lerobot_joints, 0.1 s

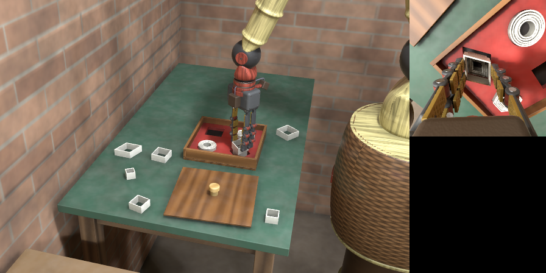R joints 4 13 45 99 -1 22 -64, 491 -30 865, 0 0 -100, 87 -49 0, 43. Torso joints 281. Base. Camera 154 1202 1601, 30 -81 -50, -93 -36 2
{"j1.pos": 3.8, "j2.pos": 13.3, "j3.pos": 45.1, "j4.pos": 99.4, "j5.pos": -0.5, "j6.pos": 22.1, "j7.pos": -64.1, "grip.pos": 33, "t1.pos": 280.8, "forward.pos": 0.0, "left.pos": 0.0, "turn_left.pos": 0.0}

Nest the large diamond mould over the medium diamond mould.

{"j1.pos": 3.8, "j2.pos": 13.9, "j3.pos": 45.3, "j4.pos": 99.1, "j5.pos": -0.6, "j6.pos": 21.5, "j7.pos": -64.1, "grip.pos": 27, "t1.pos": 280.8, "forward.pos": 0.2, "left.pos": 0.0, "turn_left.pos": 0.0}
